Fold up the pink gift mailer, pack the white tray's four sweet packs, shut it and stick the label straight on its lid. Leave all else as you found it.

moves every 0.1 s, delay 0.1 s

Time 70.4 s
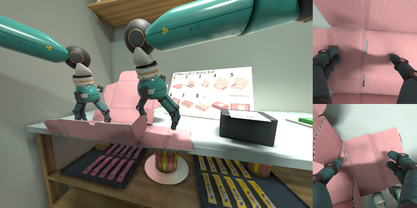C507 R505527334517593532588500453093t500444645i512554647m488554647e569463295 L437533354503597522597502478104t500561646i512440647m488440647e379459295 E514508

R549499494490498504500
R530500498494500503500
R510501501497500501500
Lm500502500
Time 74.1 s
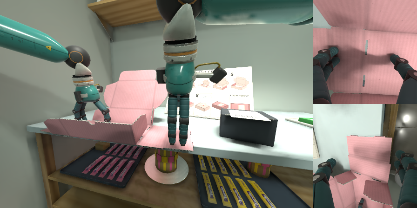C507 R513521321511588546480547414119t500432647i512568648m488568648e582465292 L437533354504597522597501478104t500561646i512440647m488440646e379459295 E514508

R499513502t500499498m500500498
R499513501t500495497i500502498m500502498
R500515500t500500499i500498499m500499499
R500513501t500503499m500497499
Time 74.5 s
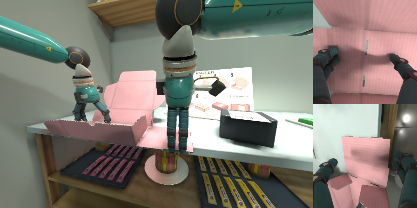C507 R513528321511588546480547414112t500435646i512564647m488564647e581469292 L437534353504597522597502477104t500561646i512440647m488440647e379459295 E514508

R500513502t500505499i500496499m500497499
R500513502i500497500m500496500 Lt500504499m500503501
R500513502t500505501i500496501m500496501
R500513501t500517502i500486502m500486502
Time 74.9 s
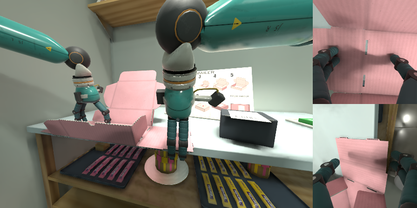C507 R513533321510588546480547414103t500440645i512559647m488560647e581472292 L437534353503597522597502478104t500561645i512440647m488440647e379459295 E514508

R500512501t500502500i500497500m500496500 Lt500503500
R499508501t500499499i500502499m500501499
Rt500507500i500493500m500493500
R500501502t500498499i500502499m500502499 Lt500503501
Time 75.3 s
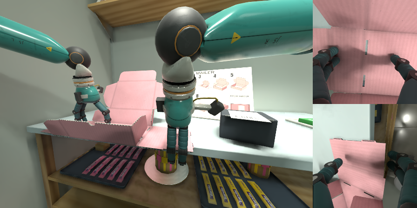C507 R513536320510588546480547414094t500444646i512555647m488555647e581474292 L437534353503597522597502478104t500561645i512440647m488440646e380459295 E514508

Rt500507500i500493500m500493500 Lt500502501
Rt500493499i500505499m500505499
hold
R501501507 Lm500503501
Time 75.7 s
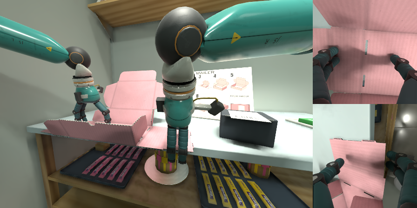C507 R513536320510588546480547414092t500445646i512554647m488554647e581474292 L437534353503597522597502478104t500561645i512440647m488440646e380459295 E514508

R503501516t500498500 Lt500502501
R504496518500500502500
R504490515501498504500
R503482510502496508500
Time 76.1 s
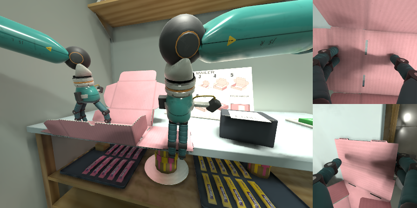C507 R515533326508588546480547414097t500443646i512556646m488558646e584473291 L437534353503597522597502478104t500561645i512440647m488440646e380459295 E514508

R502476506503493512500m500498501e529489488
R499474505505489512500m500496501 Lt500502501
R494475505507483509500m500495501
R490476505509479505500m500494501
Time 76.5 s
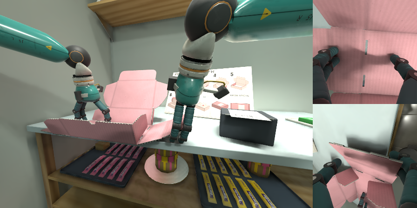C507 R513522327486584552487550415098t500443646i512556646m488560646e595469286 L437533354504597522598501478104t500561646i512440647m488440646e379459295 E514508

R488479505511477503500m500493501
R486480505512476502500m500493501
R485482506512475502500e512496491
R484483506512475501500e511494492
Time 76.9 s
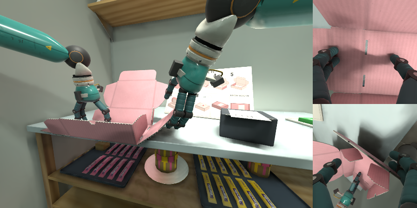C507 R507513329465574557513564425096t500443646i512556646m488556646e601467282 L437533354504597522598501478104t500561646i512440647m488440646e379459295 E514508

R484484506512476501500m500496501e509495493
R484485507512476501500m500496501e508498494
R484486510512476501500e507497495
R484489511512476500500e502496498
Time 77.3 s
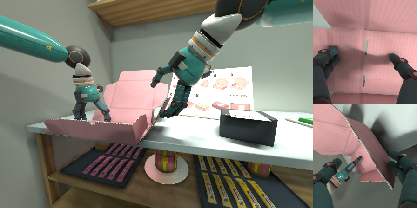C507 R500506331444564553536576447096t500443646i512556646m488555647e604466280 L437533354504597522598501478104t500561646i512440647m488440646e379459295 E514508

R483490511512476500500e499493500 Lm500504501
R483492509512476501500e498494501 Lt500503500
R484494508512475501500i500499500m500498500e496493502
R486496507510481500500t500503500i500497500
